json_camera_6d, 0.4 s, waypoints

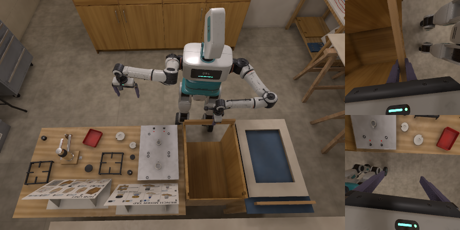R -308 -140 1367, 1 47 88, -100 -8 6, 128. L 312 56 1485, 2 47 88, -1 -88 47, 18. Base. Camera 2258, -2 -47 -88
{"right": {"position": [-0.308, -0.140, 1.367], "rotation": [-0.098, 0.879, -0.466, -0.995, -0.080, 0.059], "gripper": 0.128}, "left": {"position": [0.312, 0.056, 1.485], "rotation": [-1.000, 0.020, 0.009, -0.013, -0.883, 0.470], "gripper": 0.018}, "base": [0.000, 0.000, 0.000]}

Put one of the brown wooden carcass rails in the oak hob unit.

{"right": {"position": [-0.308, -0.140, 1.367], "rotation": [-0.098, 0.879, -0.466, -0.995, -0.080, 0.059], "gripper": 0.128}, "left": {"position": [0.316, 0.067, 1.503], "rotation": [-1.000, 0.020, 0.006, -0.014, -0.883, 0.470], "gripper": 0.001}, "base": [0.000, 0.000, 0.000]}
